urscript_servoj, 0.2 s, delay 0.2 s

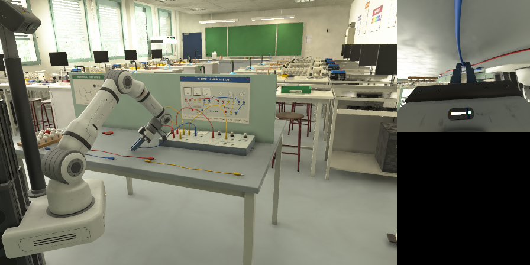R joints -46 45 87 30 87 28, 325 432 27, -74 -3 -67, 7 -100 -3, 10. Torso joints 432. Base. Camera 260 -1012 525, 27 92 -29, 96 -29 -3
servoj([-0.7958, 0.7902, 1.5097, 0.5322, 1.5218, 0.4900])
rq_move(231)
set_torso([0.432])
set_base([0.000, 0.000, 0.0000])

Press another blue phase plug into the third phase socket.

servoj([-0.8021, 0.6286, 1.5173, 0.3980, 1.4283, 0.3280])
rq_move(255)
set_base([0.000, 0.000, 0.0004])
